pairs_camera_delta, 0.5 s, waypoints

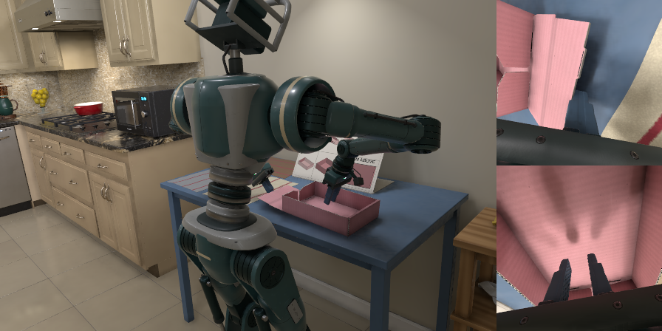R 292 121 1365, -19 84 50, -72 24 -66, 26. L 100 118 1561, 50 83 -25, -49 50 71, 0. Base. Camera 1374, -7 -96 -28

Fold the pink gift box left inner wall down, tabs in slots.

R: position x=-2 y=+40 z=+4 rotation rx=+2.3 ry=-0.6 rz=+1.7 | L: position x=+0 y=+0 z=+0 | base forward=+0 left=+0 turn_left=+0.0
